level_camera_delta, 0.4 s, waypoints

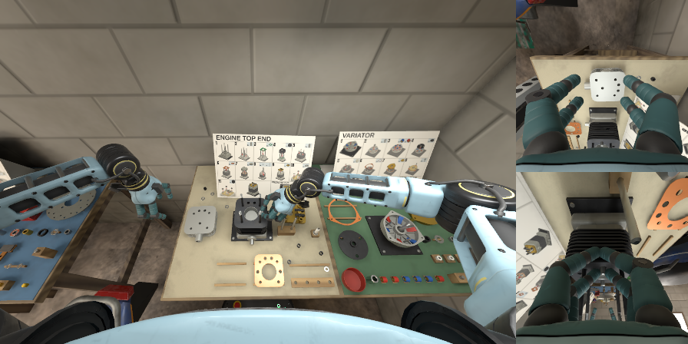R 36 586 274, -51 86 -1, 1 0 -100, 0, tips 19 -9 130, 19 4 128, -19 12 131, -19 -10 132. L -325 522 267, 0 100 0, -1 0 100, 57, tips 18 36 131, 19 -37 131, -19 -36 131, -19 37 131. Base. Head 0 52. Camera 1526, 0 79 62, 100 0 0

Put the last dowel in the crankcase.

R500490500500500498501t500504498i500494496m500485493r500515493 L500500500500500500501t500500500i500499500m500501500r500500500 B500500500 E501499
